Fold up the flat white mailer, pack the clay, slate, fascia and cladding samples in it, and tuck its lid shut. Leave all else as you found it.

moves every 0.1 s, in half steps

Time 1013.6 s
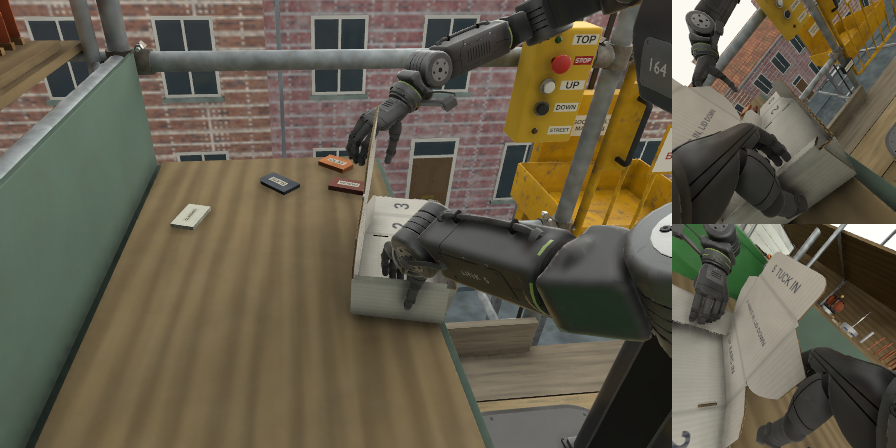C533 R522597453480597483425474439063t513501604i518577605m503577605r490578602l477579590e611543511 L533621389492599507494506400043t512493604i518439606m503436605r490442602l477441592e567547306

Ri499501501 L504506506
L504504504
hold
Ri500499500
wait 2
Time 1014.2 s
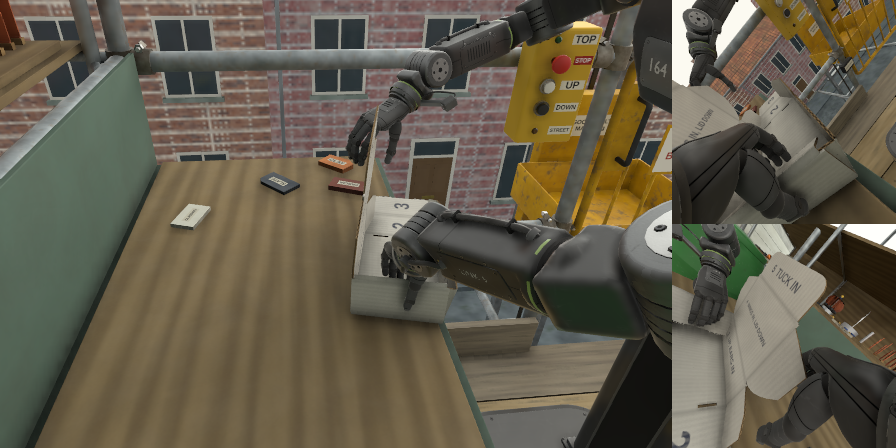C533 R522597453480597483425474439063t513501604i517577605m503577605r490578602l477579590e611543511 L533622389492599506494506400045t512495604i518439606m503436605r490442602l477441592e566547306

Re506520490
Re521552475
Re534584455
Re537602437
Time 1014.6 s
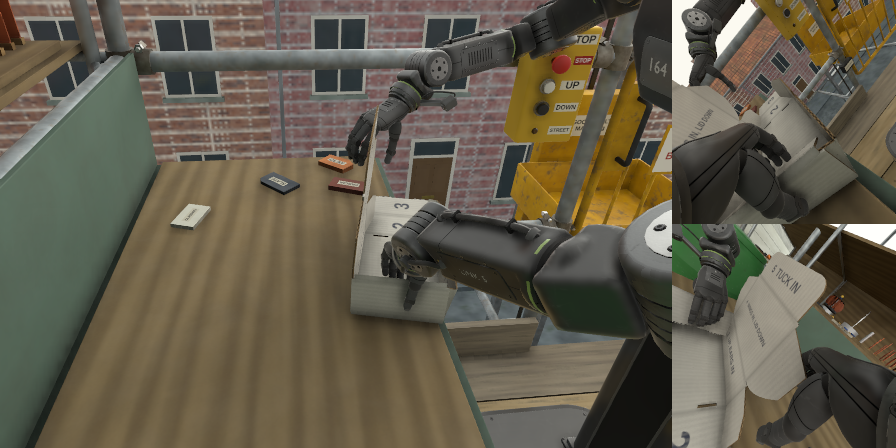C533 R522597453480597483425474439063t513501604i517577605m503577605r490578602l477579590e613549508 L533622389492599506494506400045t512495604i518439606m503436605r490442602l477441592e566547306

Re533608423
Re526608413
R502500500e518602403
Re508596394
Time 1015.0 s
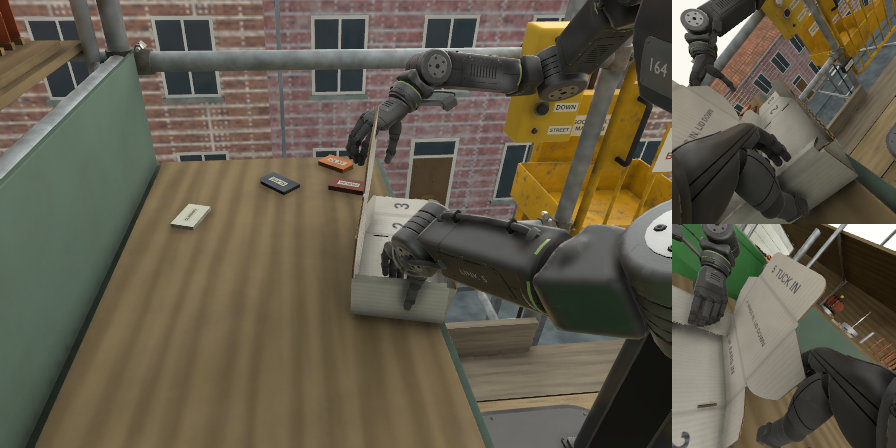C533 R522597453480597483425474439063t513501604i517577605m503577605r490578602l477579590e619567495 L533622390492599506494506400045t512495604i518439606m503436605r490442602l477441592e566547306

Re500578402
hold
hold
hold
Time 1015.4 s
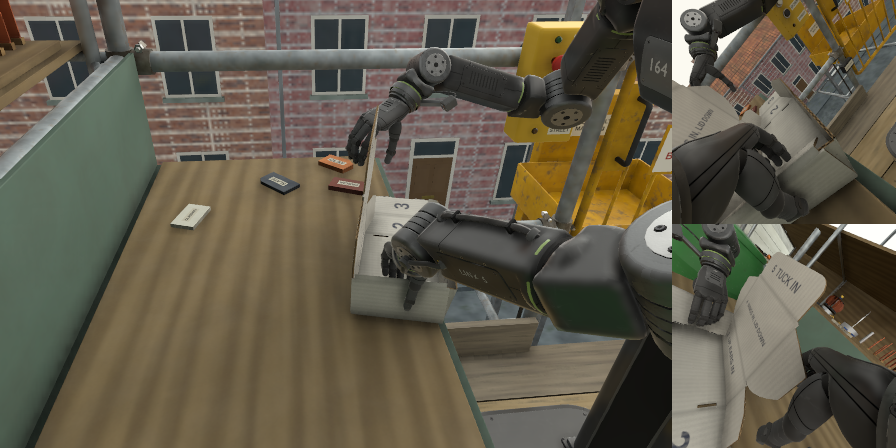C533 R522597454480597483425474439063t513501604i517577605m503577605r490578602l477579590e619577482 L533622389492599507494506400045t512495604i518439606m503436605r490442602l477441592e566547306

hold
hold
Rt500494500i500506500m500506500r500505500l500505498 L504504502
Rt500489499i500512499m500512500r500508500l499509496 L504506504
Rt500489499i500511498m500511500r500511500 L504508506
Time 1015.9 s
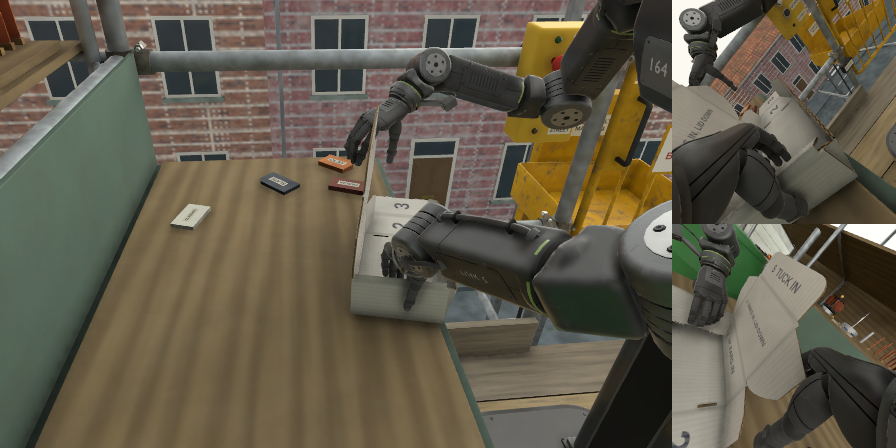C533 R522597453480597483425474439080t513493604i518587605m503585606r490584602l476585587e619577482 L533622390492599506494506400045t512495604i518439606m503436605r490442602l477441592e566547307

R502500502i500509497 L504510508
R497500522e494498502
R494500546e492494512
R503502568502502500500i501503499e503488518 Le498500504
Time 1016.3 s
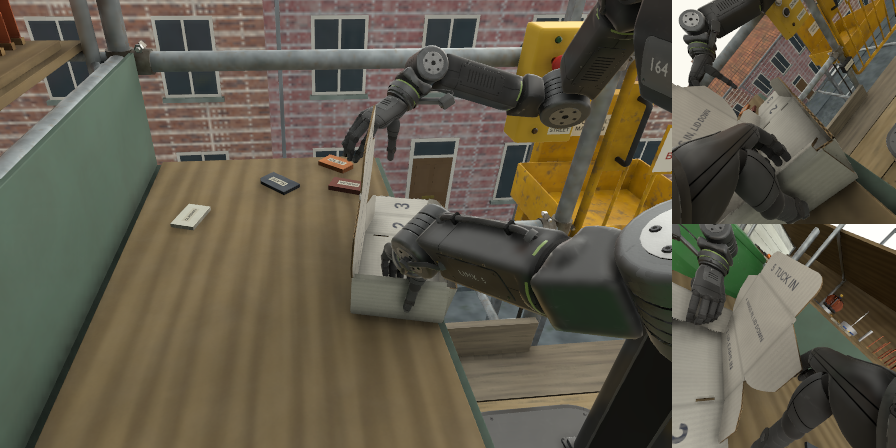C533 R522598456480597483425474439081t513489603i517589604m503589605r490590602l476587587e619576483 L533623390492599506494506400047t511497604i518439606m503436605r490442602l477441592e566548308

R523506577504506496500i500501500
R556508550509520484500i500499500
R586506512515534473500
R599506468519544467500e572484505 L504502500
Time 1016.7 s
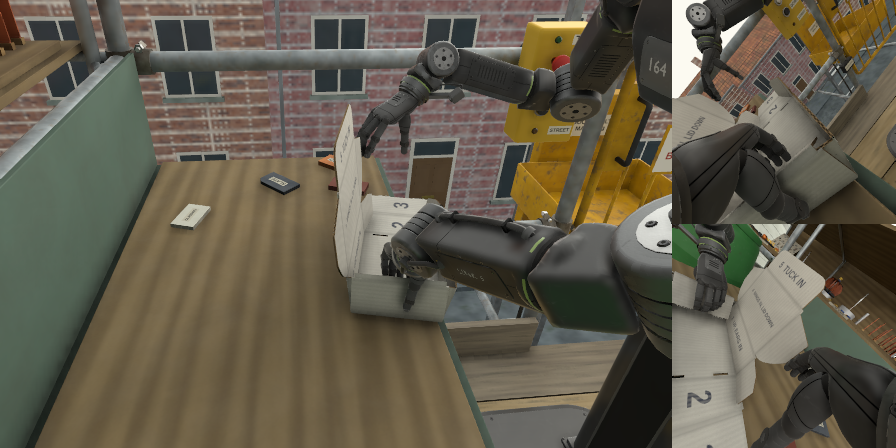C533 R531599465488599491416485448081t513489603i518589604m503589605r490590602l476587587e625574485 L533623391492599506494506400047t511497604i518439606m503436605r490442602l477441592e566547308

R597506436519544469500e562480511
R576510405513536481500e542494492
R555514384506524492500e526520461
R539516370500514500500e517540431
